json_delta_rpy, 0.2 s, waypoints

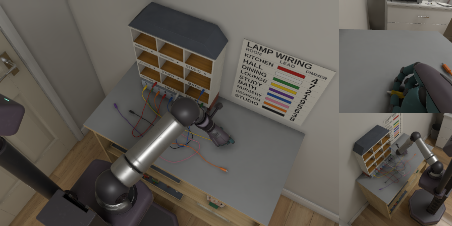R 599 -219 -1, 45 -22 -87, -45 -89 0, 0, tips 18 34 106, 21 56 108, 7 44 66, -9 40 58, -21 39 53. Base. Camera -88 -370 1327, 43 30 -85, 51 -86 -5

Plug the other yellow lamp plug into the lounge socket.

{"arm": {"position": {"x": 0.0, "y": -0.1, "z": 0.0}, "thumb": {"thumb_x": 1.0, "thumb_y": 7.9, "thumb_z": -4.3}, "index": {"index_x": -0.3, "index_y": -8.9, "index_z": -5.6}, "middle": {"middle_x": 0.0, "middle_y": 1.0, "middle_z": -2.0}, "ring": {"ring_x": -0.1, "ring_y": 0.8, "ring_z": -1.4}, "little": {"little_x": 0.0, "little_y": 1.0, "little_z": -1.0}}}
